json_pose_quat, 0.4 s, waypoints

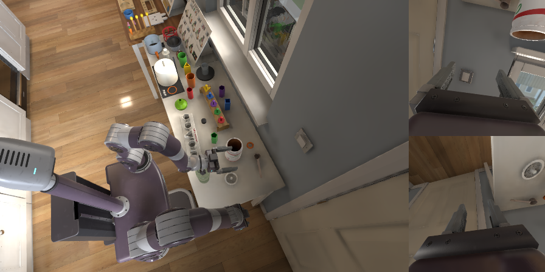R 452 -205 182, 36 -2 -93, 1 100 -2, 50. L 487 47 254, 97 -13 -20, 12 99 -5, 94. Base. Camera 307 -255 1228, 9 42 -90, 95 -30 -5
{"right": {"position": [0.452, -0.205, 0.182], "rotation": [0.184, 0.004, 0.983, -0.011], "gripper": 0.050}, "left": {"position": [0.487, 0.047, 0.254], "rotation": [0.630, 0.031, 0.774, -0.060], "gripper": 0.094}, "base": [0.000, 0.000, 0.000]}

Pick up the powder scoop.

{"right": {"position": [0.482, -0.187, 0.167], "rotation": [0.254, -0.284, 0.921, -0.081]}, "left": {"position": [0.494, 0.055, 0.252], "rotation": [0.628, -0.251, 0.709, -0.200]}}
